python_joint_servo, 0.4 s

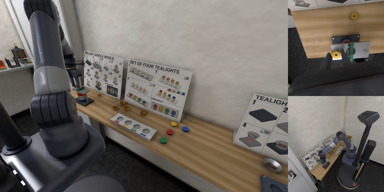R joints -53 44 77 0 58 -139, 364 402 115, 0 0 -100, 20 -98 0, 32. Torso joints 506. Base. Camera -91 -452 535, 73 46 -51, 54 -84 1
arm.servo_j([-0.923, 0.776, 1.352, -0.003, 1.012, -2.423])
arm.gripper.move(0.032)
torso.move(0.506)
base.move(0.000, 0.000, 0.000)

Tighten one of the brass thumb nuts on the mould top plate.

arm.servo_j([-0.924, 0.780, 1.347, -0.004, 1.016, -2.525])
arm.gripper.move(0.000)
